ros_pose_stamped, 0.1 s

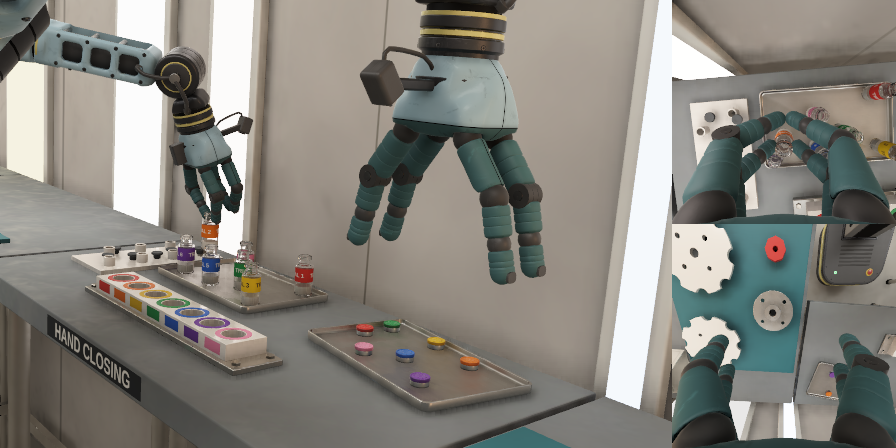R 316 -495 213, 0 0 -100, 0 100 0, 112, tips 19 -66 131, 19 66 131, -19 66 131, -19 -66 131. L 625 173 105, 34 -6 -94, -18 -98 0, 0, tips 19 9 129, 19 -6 127, -19 -15 130, -19 16 130. Base. Camera -165 -859 332, 70 69 -18, 71 -70 7
right_pose: {position: {x: 0.3157, y: -0.4952, z: 0.2134}, orientation: {x: 0.000, y: -1.000, z: -0.001, w: 0.001}}
right_gripper: {position: 0.1117}
right_thumb: {thumb_x: 0.0186, thumb_y: -0.0658, thumb_z: 0.1312}
right_index: {index_x: 0.0186, index_y: 0.0657, index_z: 0.1312}
right_middle: {middle_x: -0.0186, middle_y: 0.0657, middle_z: 0.1312}
right_ring: {ring_x: -0.0186, ring_y: -0.0657, ring_z: 0.1312}
left_pose: {position: {x: 0.6251, y: 0.1727, z: 0.1050}, orientation: {x: 0.981, y: -0.088, z: 0.174, w: 0.015}}
left_gripper: {position: 0.0000}
left_thumb: {thumb_x: 0.0186, thumb_y: 0.0091, thumb_z: 0.1286}
left_index: {index_x: 0.0186, index_y: -0.0063, index_z: 0.1274}
left_middle: {middle_x: -0.0186, middle_y: -0.0153, middle_z: 0.1304}
left_ring: {ring_x: -0.0186, ring_y: 0.0157, ring_z: 0.1304}
base: {forward: 0.0000, left: 0.0000, turn_left: 0.000}

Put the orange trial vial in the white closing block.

right_pose: {position: {x: 0.3154, y: -0.4951, z: 0.2135}, orientation: {x: 0.000, y: -1.000, z: 0.000, w: 0.001}}
left_pose: {position: {x: 0.5724, y: 0.1457, z: 0.1357}, orientation: {x: 0.975, y: -0.141, z: 0.172, w: 0.023}}
left_gripper: {position: 0.0068}
left_thumb: {thumb_x: 0.0186, thumb_y: 0.0106, thumb_z: 0.1296}
left_index: {index_x: 0.0186, index_y: -0.0098, index_z: 0.1289}
left_middle: {middle_x: -0.0186, middle_y: -0.0098, middle_z: 0.1284}
left_ring: {ring_x: -0.0186, ring_y: 0.0102, ring_z: 0.1284}
base: {forward: -0.0002, left: 0.0002, turn_left: 0.000}
